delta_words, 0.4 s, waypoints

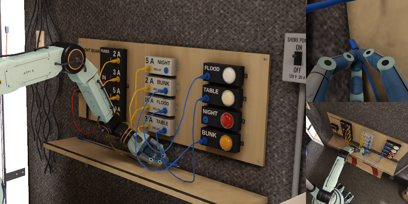R 52 548 1819, 83 50 -23, -48 86 13, 0, tips 0 -6 148, 7 3 149, -7 3 149. Base. Camera 583, 0 18 98, 100 -2 0

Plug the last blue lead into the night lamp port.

R left 20 up 9 near 47 tipnear 4 cw 1 tipleft 3 open 39t500532476i461479461m539479461
